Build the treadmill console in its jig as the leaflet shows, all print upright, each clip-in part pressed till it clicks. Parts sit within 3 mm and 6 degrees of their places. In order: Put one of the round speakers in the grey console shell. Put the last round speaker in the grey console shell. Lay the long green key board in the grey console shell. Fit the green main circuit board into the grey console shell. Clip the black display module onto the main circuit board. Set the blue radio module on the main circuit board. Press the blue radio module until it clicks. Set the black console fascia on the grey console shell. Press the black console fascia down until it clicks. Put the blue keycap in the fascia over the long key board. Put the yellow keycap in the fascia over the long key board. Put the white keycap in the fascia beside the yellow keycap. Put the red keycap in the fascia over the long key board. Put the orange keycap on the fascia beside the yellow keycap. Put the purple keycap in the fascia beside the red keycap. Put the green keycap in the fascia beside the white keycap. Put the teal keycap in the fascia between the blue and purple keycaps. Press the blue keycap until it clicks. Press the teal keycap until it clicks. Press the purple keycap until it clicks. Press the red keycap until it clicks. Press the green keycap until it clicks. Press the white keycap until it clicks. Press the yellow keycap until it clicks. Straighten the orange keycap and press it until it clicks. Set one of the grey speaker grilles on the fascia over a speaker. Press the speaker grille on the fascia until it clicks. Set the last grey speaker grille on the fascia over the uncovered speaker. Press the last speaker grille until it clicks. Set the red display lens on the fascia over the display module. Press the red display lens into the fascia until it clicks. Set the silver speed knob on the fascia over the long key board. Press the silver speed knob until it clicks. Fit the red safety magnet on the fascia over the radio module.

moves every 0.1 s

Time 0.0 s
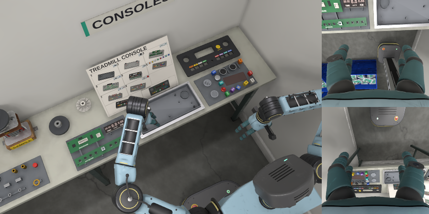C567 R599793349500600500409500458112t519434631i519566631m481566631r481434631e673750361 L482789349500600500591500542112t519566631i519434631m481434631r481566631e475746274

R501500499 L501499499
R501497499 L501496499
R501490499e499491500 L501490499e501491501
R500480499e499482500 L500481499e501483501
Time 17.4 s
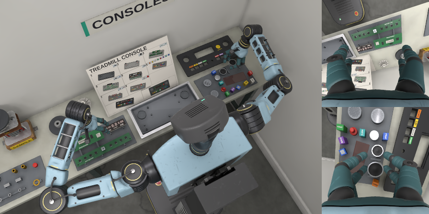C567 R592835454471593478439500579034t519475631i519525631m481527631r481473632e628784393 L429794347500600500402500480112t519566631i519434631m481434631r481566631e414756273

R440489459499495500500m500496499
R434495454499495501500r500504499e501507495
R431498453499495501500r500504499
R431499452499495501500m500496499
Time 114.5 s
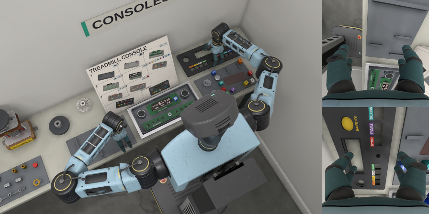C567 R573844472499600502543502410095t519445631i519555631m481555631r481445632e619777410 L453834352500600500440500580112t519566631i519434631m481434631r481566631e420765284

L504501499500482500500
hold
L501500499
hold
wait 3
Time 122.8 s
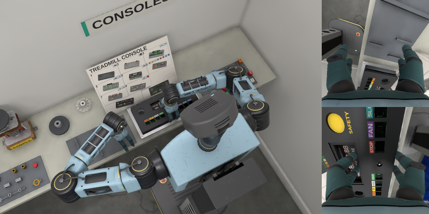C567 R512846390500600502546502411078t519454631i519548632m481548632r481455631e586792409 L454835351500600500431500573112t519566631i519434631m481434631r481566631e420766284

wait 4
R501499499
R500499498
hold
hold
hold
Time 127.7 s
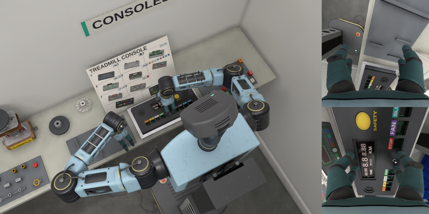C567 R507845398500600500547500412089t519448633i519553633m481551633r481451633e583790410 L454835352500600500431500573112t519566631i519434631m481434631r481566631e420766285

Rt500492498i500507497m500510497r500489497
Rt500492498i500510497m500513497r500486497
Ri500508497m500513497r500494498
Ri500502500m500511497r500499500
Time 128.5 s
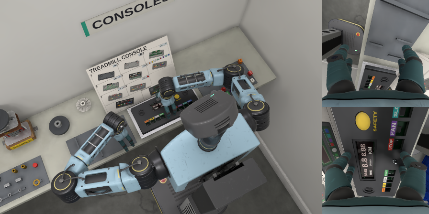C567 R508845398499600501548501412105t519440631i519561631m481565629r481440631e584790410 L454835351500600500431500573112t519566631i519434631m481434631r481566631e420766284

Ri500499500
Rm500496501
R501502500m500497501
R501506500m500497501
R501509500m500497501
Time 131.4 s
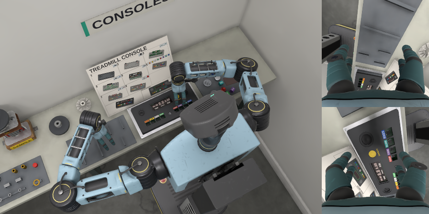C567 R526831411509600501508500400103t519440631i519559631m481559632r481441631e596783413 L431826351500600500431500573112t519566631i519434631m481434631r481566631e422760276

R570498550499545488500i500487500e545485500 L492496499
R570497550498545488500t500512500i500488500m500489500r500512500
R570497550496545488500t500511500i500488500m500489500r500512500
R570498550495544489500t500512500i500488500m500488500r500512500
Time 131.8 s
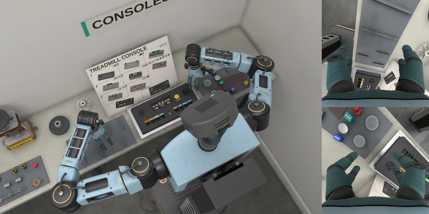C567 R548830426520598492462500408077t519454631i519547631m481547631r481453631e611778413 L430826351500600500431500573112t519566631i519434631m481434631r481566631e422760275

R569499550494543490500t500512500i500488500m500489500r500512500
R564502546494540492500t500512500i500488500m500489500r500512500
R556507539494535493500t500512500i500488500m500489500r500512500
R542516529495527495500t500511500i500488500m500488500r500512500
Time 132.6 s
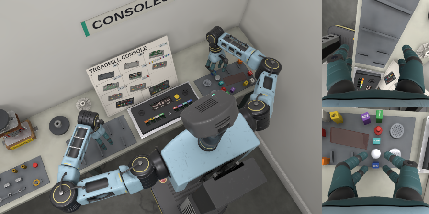C567 R576840447519593467414499449034t519476631i519526631m481525631r481474631e618779410 L430826351500600500431500573112t519566631i519434631m481434631r481566631e422760275

R501509499t500504499i500495499m500494499r500505499
Rt500499501i500501501m500501501r500500501
Ri500505502m500505502r500495502
hold
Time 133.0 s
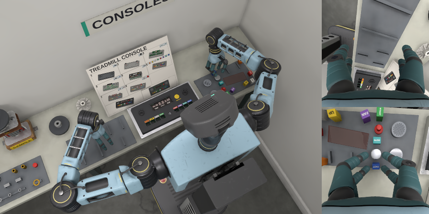C567 R576842447519593468414500449029t519478631i519522631m481522631r481478631e618779410 L430826351500600500431500573112t519566631i519434631m481434631r481566631e422760275

Rm500502500
R501499499t500499500
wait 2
R500506499
R499513499
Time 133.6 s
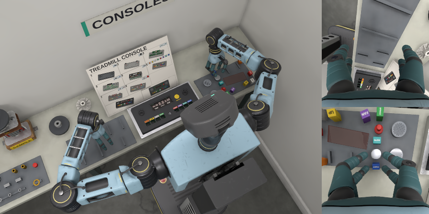C567 R576843447519593468414500449031t519476631i519523631m481523631r481477631e618779410 L430826351500600500431500573112t519566631i519434631m481434631r481566631e422760275

R499517498
R500516499
R501511499
R501505499t500506500i500495500m500495500r500505500
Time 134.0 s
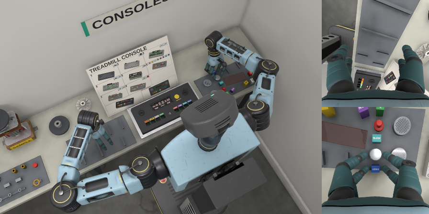C567 R576848447519593467414500449031t519476631i519523631m481523631r481477631e617781409 L430826351500600500431500573112t519566631i519434631m481434631r481566631e422760275

hold
Ri500495500m500495500r500505500
Ri500498500m500498500r500502500
Rt500507498i500489497m500490497r500511497
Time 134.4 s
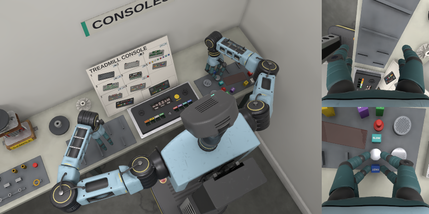C567 R576848446519593468414500449020t519482631i519518631m481519631r481481631e617782409 L430826351500600500431500573112t519566631i519434631m481434631r481566631e422760275

Rt500514494i500480491m500480491r500521491
R501498499t500517492i500474487m500474487r500527487
R500487499t500496501i500505502m500499500r500501500
R500475499t500491504m500499501r500500501
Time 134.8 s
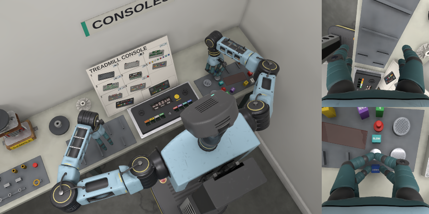C567 R576846446519593468414500449000t519490628i519506627m481517631r481483631e617781409 L430826351500600500431500573112t519566631i519434631m481434631r481566631e422760275

R499462497t500492504e506485503
R496456492
R485460477500501500500m500497500
R474470460r500503499
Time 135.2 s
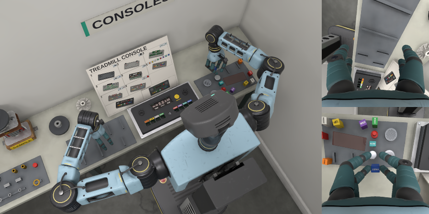C567 R573832442519593469414500449016t519484631i519515631m481518632r481482632e620776410 L430826351500600500431500573112t519566631i519434631m481434631r481566631e422760275

R464480446499502500500m500497500e502496500
R460486438499503500500r500504499e497498502
R457489435m500496499e491500504
R457491435499503500500r500504498e485506505
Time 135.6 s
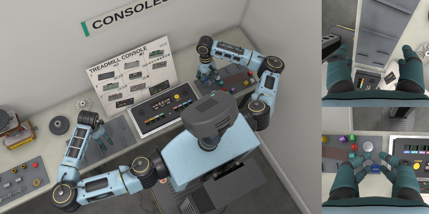C567 R561828425519593469413501451016t519484631i519516631m481518632r481482632e620775410 L430826351500600500431500573112t519566631i519434631m481434631r481566631e422760275

R459492437r500504498e480504507
R462494442498503501500m500495498r500505498e478501508
R468503451
R475514462
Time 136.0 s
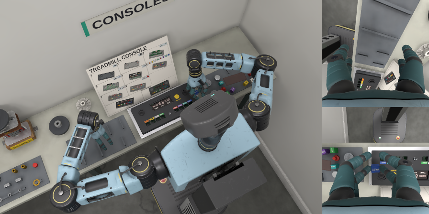C567 R546826403518593468412501453016t519484631i519516631m481517632r481483631e613776412 L430826351500600500431500573112t519566631i519434631m481434631r481566631e422760275

R485525475m500495498
R493530487r500506498
R498527495500501500500
R500520498m500494498
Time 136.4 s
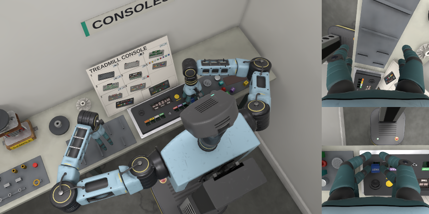C567 R543836399518593467411500454016t519484631i519516631m481517632r481483631e610781412 L430826351500600500431500573112t519566631i519434631m481434631r481566631e422760275

R501511499
R501505499500500501500r500506498
Rm500494497r500507498
Rm500493497
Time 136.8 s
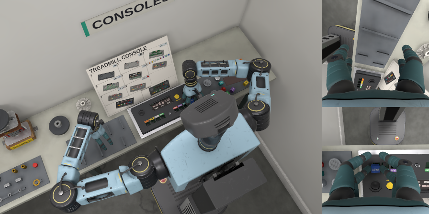C567 R543838398517593467411500454016t519484631i519516631m481517631r481483631e610782411 L430826351500600500431500573112t519566631i519434631m481434631r481566631e422760275

hold
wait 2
R501500499m500493498r500508498
R500501498
R500502498500501500500
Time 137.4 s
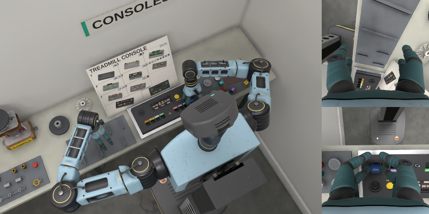C567 R543838398517593467411500454016t519484631i519516631m481517631r481483631e610782411 L430826351500600500431500573112t519566631i519434631m481434631r481566631e422760275

R500503498m500492498r500508498
R500505498
R500507499r500508498
R501509499
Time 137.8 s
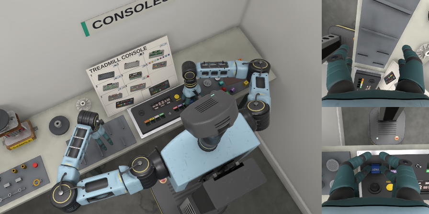C567 R542840398517593467411500455016t519484631i519516631m481517631r481483632e609783411 L430826351500600500431500573112t519566631i519434631m481434631r481566631e422760275

R501509499m500491498r500509498
R501506499r500509497
Rm500491497
hold
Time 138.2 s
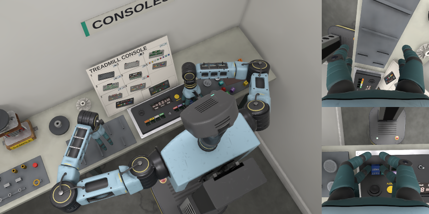C567 R542842398517593466411500455016t519484631i519516631m481517632r481483632e609784411 L430826351500600500431500573112t519566631i519434631m481434631r481566631e422760275

hold
Rm500490497
Rr500509496
Rm500490496
Rr500510496
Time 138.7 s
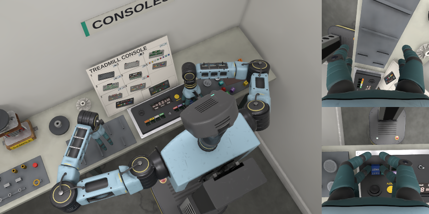C567 R542842398517593466411500455016t519484631i519516631m481517632r481483631e609784411 L430826351500600500431500573112t519566631i519434631m481434631r481566631e422760275

hold
hold
Rt500491500i500509500m500499497r500501497
Rm500501497r500499497
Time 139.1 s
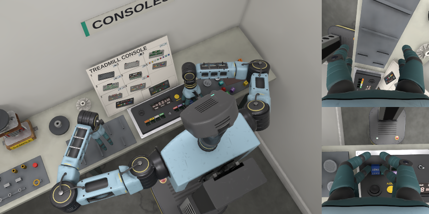C567 R542842398517593466411500455023t519480631i519519631m481517630r481482630e609784411 L430826351500600500431500573112t519566631i519434631m481434631r481566631e422760275

Rt500493500m500502498r500498498
Rm500503499r500498499
Rm500503500r500497500
Rm500505501r500495501
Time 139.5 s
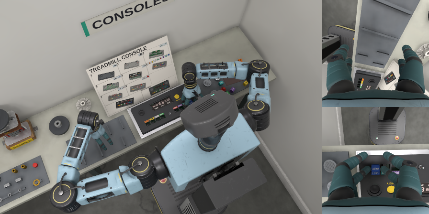C567 R542842398517593466411500455033t519476631i519524631m481520629r481480629e609784411 L430826351500600500431500573112t519566631i519434631m481434631r481566631e422760275

Rm500504502r500495502
Rm500504502
R501498500
R501494500
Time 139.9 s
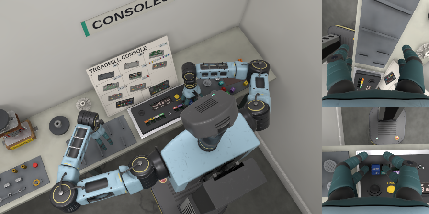C567 R542842398517593466411500455033t519476631i519524631m481524631r481476631e609784411 L430826351500600500431500573112t519566631i519434631m481434631r481566631e422760275

R502486500
R503475500500501500500
R514471505500507500500
R532473514500517500500
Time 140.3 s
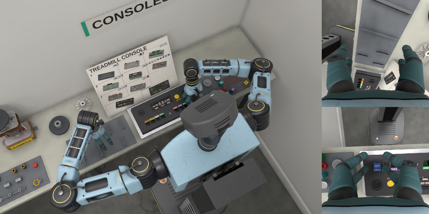C567 R545834399515593466409500459033t519476631i519524631m481525631r481475631e611781411 L429826351500600500431500573112t519566631i519434631m481434631r481566631e422760275

R553481524500528500500
R567490531499536500500
R575496534499540500500t500503499i500496499m500496499r500504499
R577499535500541500500t500511496i500484495m500484495r500516495
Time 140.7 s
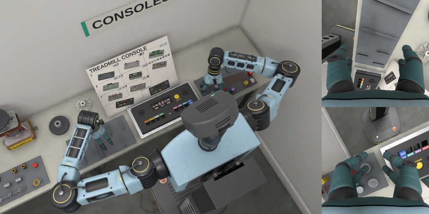C567 R567830409499593462400499501030t519477631i519523631m481523631r481477631e634772402 L430826351500600500431500573112t519566631i519434631m481434631r481566631e422760275

R578499535500541499500t500505499i500493499m500493499r500507499
R577499535500541499500t500512496i500483494m500483494r500517494
R576498535500541499500t500495502i500506502m500506502r500494502
R574499533500540499500t500495502
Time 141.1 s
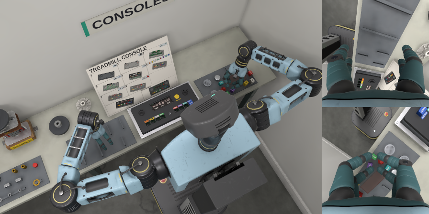C567 R593830422481592467413499549013t519484629i519513628m481513628r481487628e651758386 L430826351500600500431500573112t519566631i519434631m481434631r481566631e422760275

R568502530500536499500e515480473
R558509525500531499500i500506502r500494502
R543518518501523499500
R525527511501514499500
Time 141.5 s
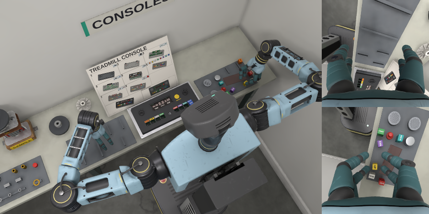C567 R612834430471592475435500576026t519479631i519521631m481521631r481479631e655753379 L430826351500600500431500573112t519566631i519434631m481434631r481566631e422760275

R512529505
R503525501
R501516499
hold
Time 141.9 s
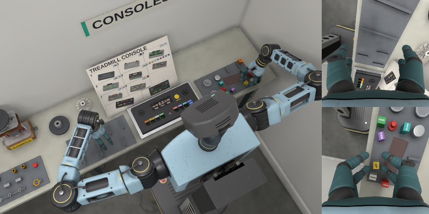C567 R614842431471593476437500578027t519479631i519521631m481521631r481479631e654755381 L430826351500600500431500573112t519566631i519434631m481434631r481566631e422760275

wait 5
R500500499
hold
hold
hold
hold
R499499499
hold
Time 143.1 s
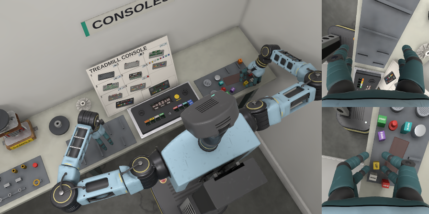C567 R614842431471593477437500578027t519479631i519521631m481521631r481479631e654755381 L430826351500600500431500573112t519566631i519434631m481434631r481566631e422760275

hold
R499500499
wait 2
R498505500
R497511500
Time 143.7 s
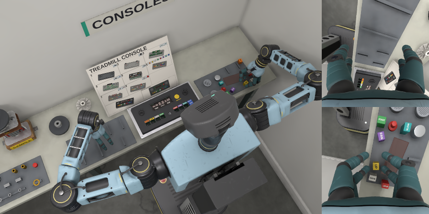C567 R613843431471593477437500578027t519479631i519521631m481521631r481479631e654755381 L430826351500600500431500573112t519566631i519434631m481434631r481566631e422760275

R497516500
R499516500
hold
Rt500505500i500495500m500496500r500505500
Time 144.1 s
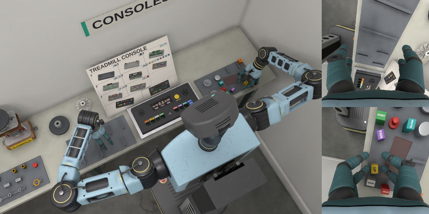C567 R613848432471593476437500578027t519479631i519521631m481521631r481479631e653758383 L430826351500600500431500573112t519566631i519434631m481434631r481566631e422760275

hold
R500500499t500505500r500505500
R500500499t500504500i500495500m500496500r500505500
Ri500497500m500496500
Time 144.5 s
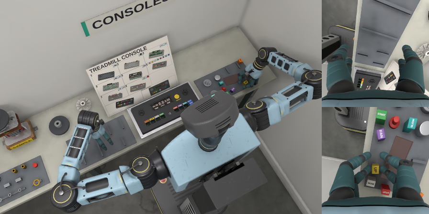C567 R613848431471593477437500578016t519484631i519516631m481517631r481484631e652758383 L430826351500600500431500573112t519566631i519434631m481434631r481566631e422760275

Rt500506498i500490497m500491498r500510497
R500497499t500513494i500481491m500481492r500520491
R500486499t500499500i500501500m500498500r500501500
R500473499t500496502i500506502
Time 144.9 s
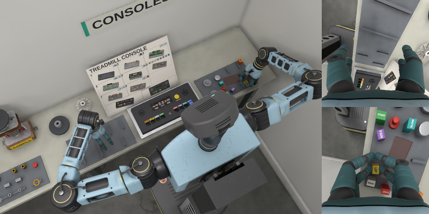C567 R613847431471593477437500578000t519492628i519506627m481515631r481486631e653757383 L430826351500600500431500573112t519566631i519434631m481434631r481566631e422760275

R497460497
R489454494m500497500
R470462485499501501500r500502499
R451474476499502501500m500496500
